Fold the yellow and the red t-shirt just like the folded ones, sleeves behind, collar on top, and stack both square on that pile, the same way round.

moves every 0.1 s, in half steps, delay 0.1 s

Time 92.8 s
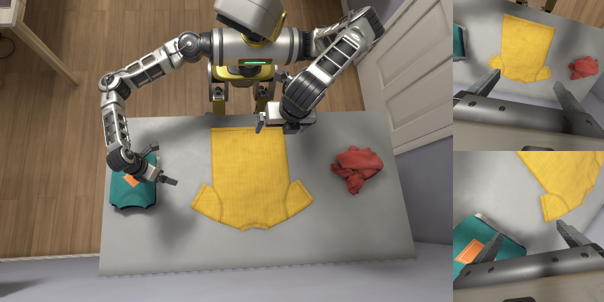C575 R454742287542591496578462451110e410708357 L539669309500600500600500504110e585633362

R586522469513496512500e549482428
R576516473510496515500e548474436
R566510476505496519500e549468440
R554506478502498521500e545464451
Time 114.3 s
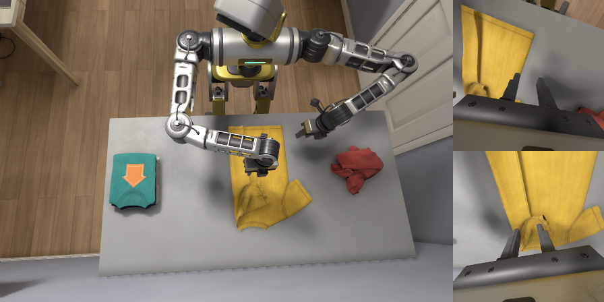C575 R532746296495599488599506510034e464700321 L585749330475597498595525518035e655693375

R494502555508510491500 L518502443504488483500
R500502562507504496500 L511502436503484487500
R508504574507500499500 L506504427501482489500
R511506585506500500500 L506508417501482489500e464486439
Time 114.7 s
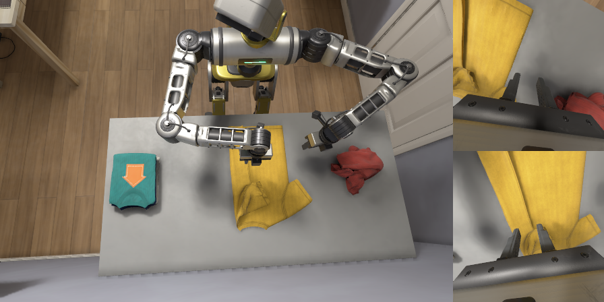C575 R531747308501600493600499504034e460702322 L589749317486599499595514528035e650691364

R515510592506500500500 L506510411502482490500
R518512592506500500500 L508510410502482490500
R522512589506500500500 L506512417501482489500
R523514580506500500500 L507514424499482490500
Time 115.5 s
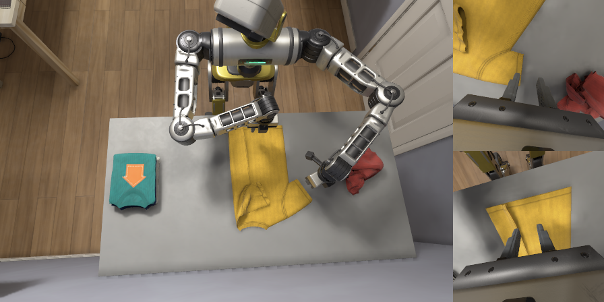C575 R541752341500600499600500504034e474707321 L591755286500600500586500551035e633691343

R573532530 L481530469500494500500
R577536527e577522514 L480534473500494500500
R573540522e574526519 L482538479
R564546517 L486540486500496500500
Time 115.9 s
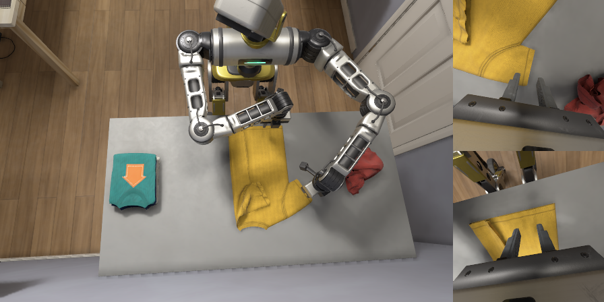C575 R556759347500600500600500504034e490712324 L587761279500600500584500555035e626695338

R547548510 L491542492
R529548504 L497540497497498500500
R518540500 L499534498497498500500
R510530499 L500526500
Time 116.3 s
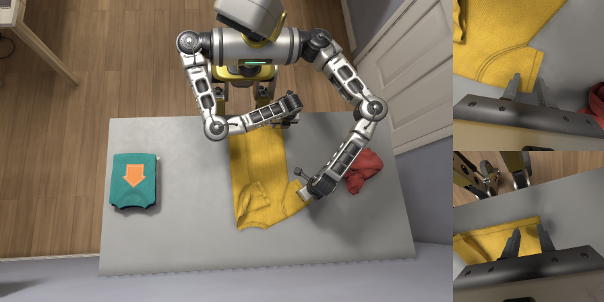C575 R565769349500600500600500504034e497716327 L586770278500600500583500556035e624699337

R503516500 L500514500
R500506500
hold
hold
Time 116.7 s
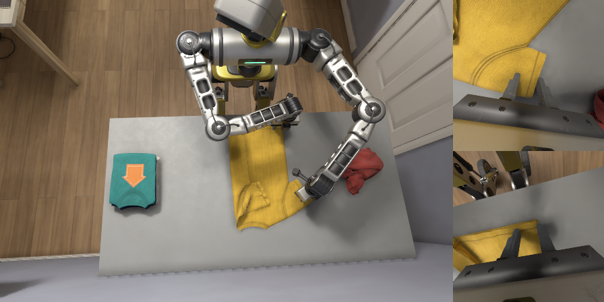C575 R566772349500600500600500504034e497717327 L586772278500600499582500557035e624700337

R500506500 L499506498
R499512498 L499512498
R497514500 L497514497
R497514500500498500500 L497512497503500500500
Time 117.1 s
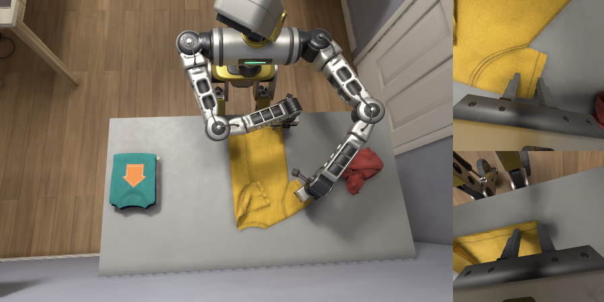C575 R566774349500600500600500504034e497718327 L586774278500600500582500557035e624701336

L499508498
L500504500500500500500
R500500500 L500500500
hold
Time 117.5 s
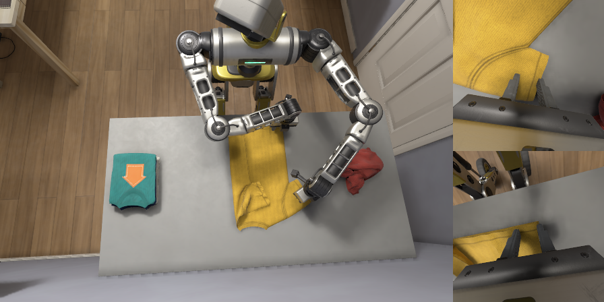C575 R565775349500600500600500505034e496718327 L585775277500600500582500557035e623701336

hold
R500502500 L500502500
R500504500 L500504500
L500506500
R500504500 L500508500
R500506500 L500510500
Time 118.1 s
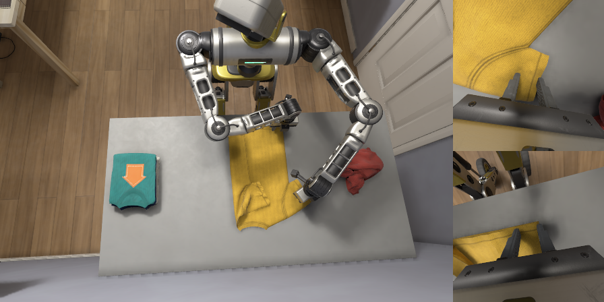C575 R565776349500600500600500505034e496718327 L585776277500600500582500557035e623702336

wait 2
R497506500 L496510498
R494506500500500500495 L495508497500500500495
R492506499 L495508497
R492506499500500500492 L495508497501500502490
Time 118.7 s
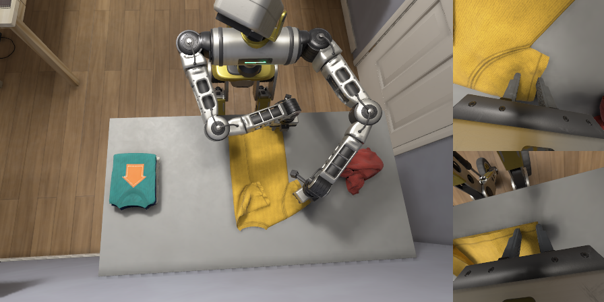C575 R565776349500600500600500505029e496718327 L585776277500600500582500557030e622702335

R493506498 L495508497
R493506498502502499495 L493508498500500500494
R493506498 L493508498
R493506498500500500494 L495508497500502500494
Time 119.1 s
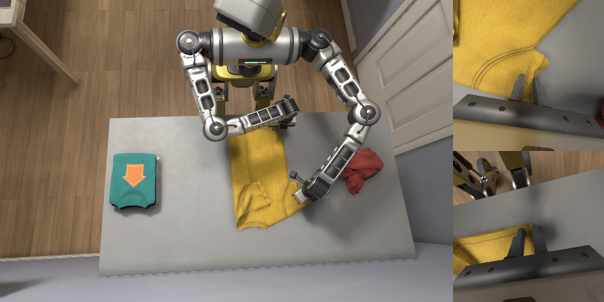C575 R564776349501600500600499504017e494718327 L584776276500600500582500557018e621702335

R492506499 L495508497
R492506499500500500496 L495508497501500502496
R493506498 L495508497
R493506498501500502495 L496508498500500500495
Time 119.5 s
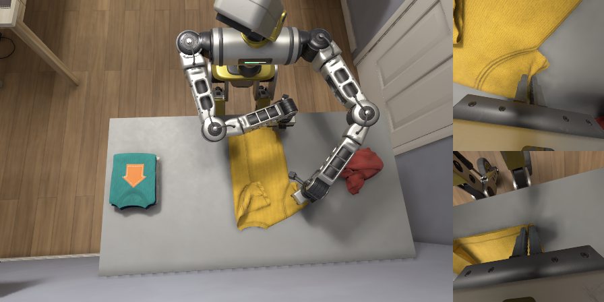C575 R562776349501600500600499505005e493718326 L583776275500600500582500557007e620702334

hold
hold
R499506498 L498510501
hold
L498508501
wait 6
R496502498499500498500 L494500500500502500500
R494498500 L490492501500504500500
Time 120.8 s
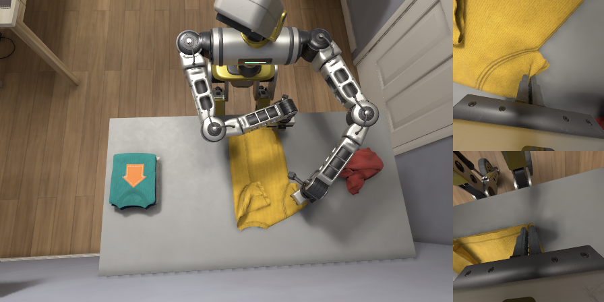C575 R562776349500600500600500505004e493718326 L582776275500600500582500557003e620702334

R492490499500500494500 L486476499499508498500
R492482499501502492500 L482462497496510498500
R490478501501502492500 L476456497496512498500
R490478501501500492500 L473458496496514498500
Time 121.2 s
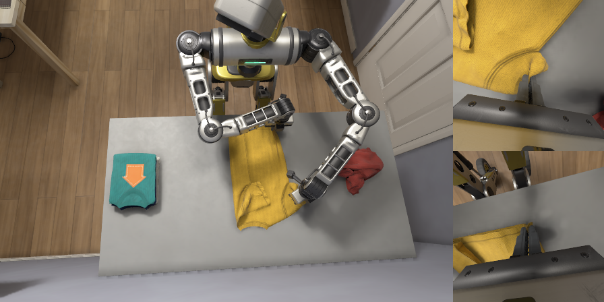C575 R560773349505600500600495504004e489717325 L579770275501600498586500552003e619699333

R489480499499500490500 L473464496496516495500
R489484499499500490500 L473470499495516494500
R489488499501500492500 L473474499496516493500
R490488501501500492500 L476474499496516493500
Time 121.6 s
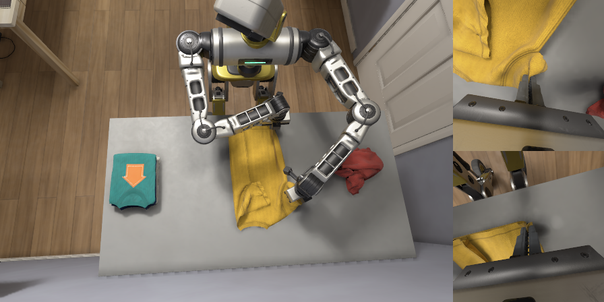C575 R558769349512599500599488504004e483717324 L573762274504600494591499542003e616695332

R490488501501500492500 L475476498496518493500
R489488499501500492500 L475478498496518493500
R492490499501500492500 L473480499496516493500
R492492499501500492500 L474480501496516493500
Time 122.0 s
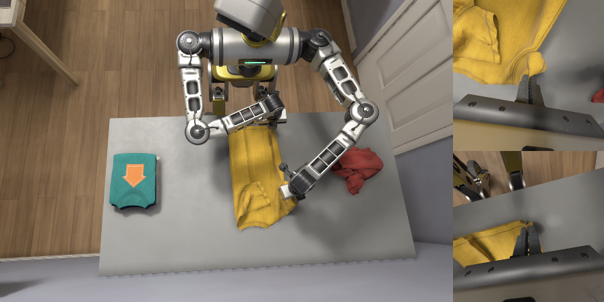C575 R555766349518598501598482504004e478717323 L568758274509599491595494530003e612692330

R492492499501500492500 L474482501496518493500
R490492501501500492500 L475484498495518491500
R492494499501500492500 L475486498495516491500
R492494499501500492500 L473488499496516493500
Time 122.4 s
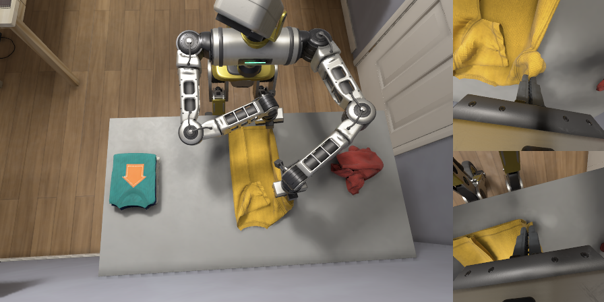C575 R554765349524597501597476504004e472717323 L562754274514598486598489518003e608689329

R490496501501500492500 L474490501496518493500
R490498501499500490500 L476492499496518493500
R490498501499500490500 L475496498498516491500
R492498499499500490500 L475500498499514490500
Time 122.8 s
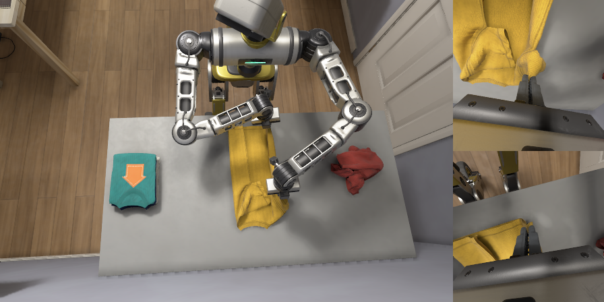C575 R552764349530595501595470504004e467718324 L557752274517597482598484506003e603688328

R492500499501500489500 L476502499500514487500
R490500501501500486500 L477502498500514487500
R490502501501500486500 L477504498501516489500
R490502501501500486500 L476506499501516489500
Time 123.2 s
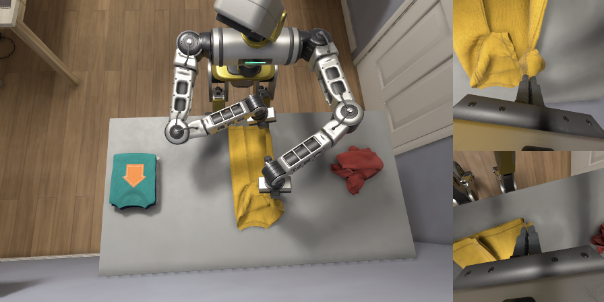C575 R549764349538592501592462504004e459721325 L552752273524595480597475496003e596688326

R490504501501500486500 L477508501503514487500
R490504501500500487500 L476510499501514486500
R490506501500500487500 L477510498501514486500
R492504499501500486500 L479510500500514487500
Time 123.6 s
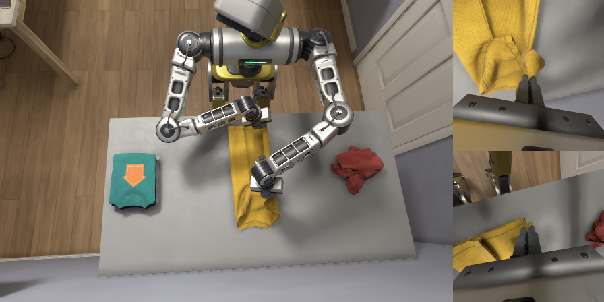C575 R547764349547588501588453504004e451723328 L547754273530593478593466485003e588689325

R490506501501500486500 L479512500501514489500
R490506501501500486500 L477514498503514487500
R492508499500500487500 L477514498503514487500
R492508499500500487500 L477514498501514486500
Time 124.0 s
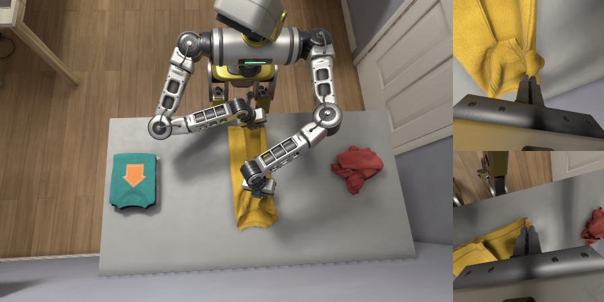C575 R545766348556583502583444503004e443726333 L542756273536590476588458476003e580691325

R493510501501500486500 L479520500501512486500
R493512501503500487500 L479526500504512486500
R494514500503500487500 L479530500504512486500
R494514500500500487500 L480530498504512486500
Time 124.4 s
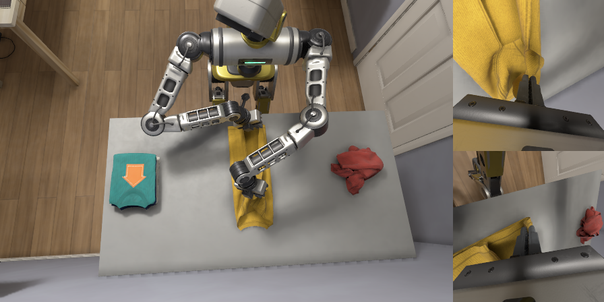C575 R544768349563577503577437503004e437729338 L538761273543587474580450467003e571695326

R496516501500500487500 L480532498503512487500
R496514501499500490500 L483528499502510490500
R496512501501500492500 L487522500502508493500
R498508501500500494500 L492516499500506494500
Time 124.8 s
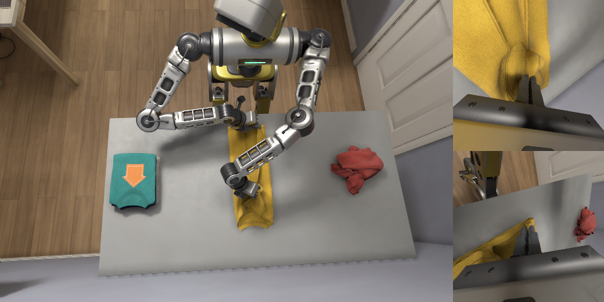C575 R543771349569572503572431503004e432731342 L534767273548583472573445460003e563700328

hold
R500500500 L497504500
hold
hold
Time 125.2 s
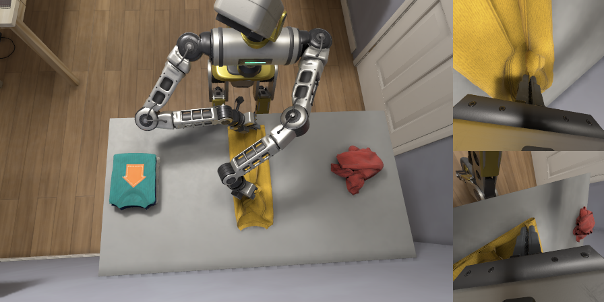C575 R543772349570571503571429503004e432731343 L533769273549582471571443459003e561701328

hold
L501498502502500499500
hold
L500500500
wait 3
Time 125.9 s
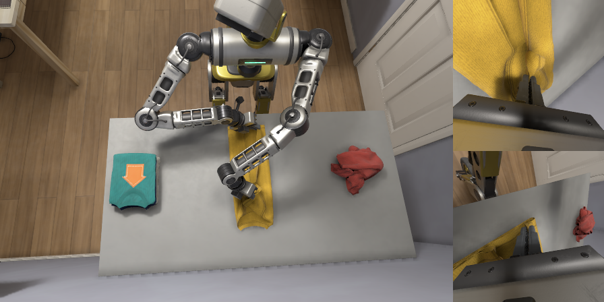C575 R543772349570571503571430503004e432731343 L533769273549582472571443458003e561701329

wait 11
R500500500500500500518 L500500500500500500521
R500498500 L500498500
R500494500 L500494500
hold
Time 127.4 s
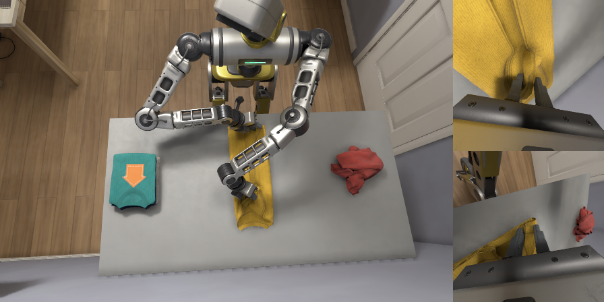C575 R543771349570571503571430503022e432731343 L533768273549582472571443458024e561701328

hold
hold
L499500498
R492498499 L494498500
R482496500 L486496502
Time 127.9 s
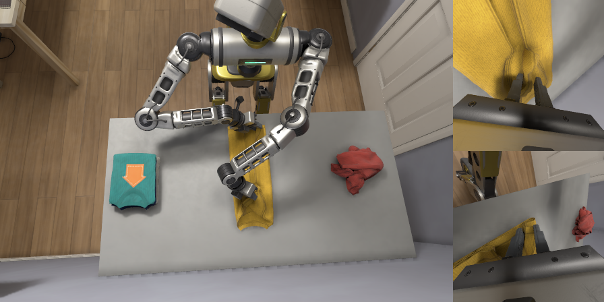C575 R542771349570571503571430503022e431730343 L533768273549582472571443458024e561701329

R470492499 L476490502
R465490498500500500503 L471486503500500500503
R459486498501502502500 L474482503498498504500
R456484498502502506503 L480480504498496507500
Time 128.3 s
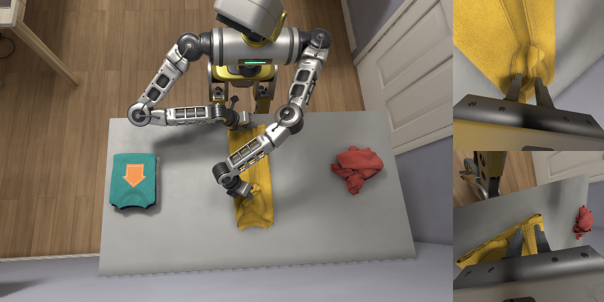C575 R535769348570571502571430502025e424726347 L527765273549583472572444459027e556700330

R458482496503504510500 L484478506499492511500
R459480495505506512500 L485476507499490514503
R461480494505506512500 L488474507497490515500
R461480494505506512504 L489474509497490515500
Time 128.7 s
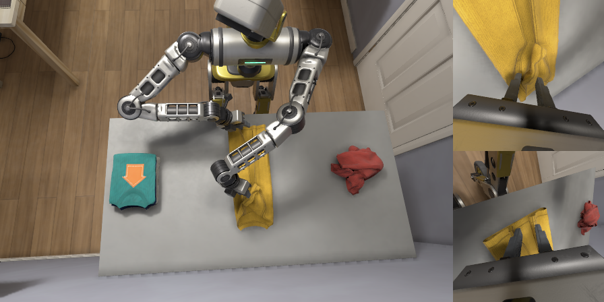C575 R526764347565576502576435498027e418719349 L524760275542587474579450465030e559697329

R464478494505506512500 L489472512497490515500
R467476491506506513500 L489470512497490515504
R470476489506506513500 L492470512497488515500
R473476489505506512504 L495470512497488515500
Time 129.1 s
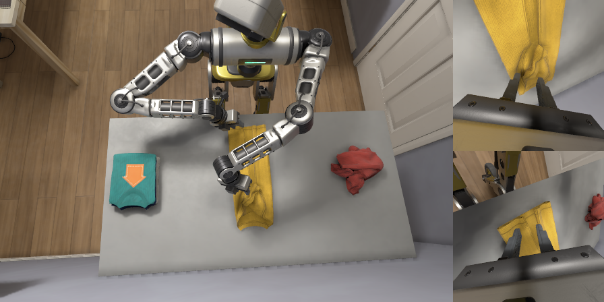C575 R518759346557582502582443491031e415713351 L522754277534591475587459472034e564692328

R475476489503506510500 L495470512499490514500
R482478491503504510500 L496472511499492511500
R488484495502504509500 L498478510499494508500
R492488496502504506500 L500486506500496506500
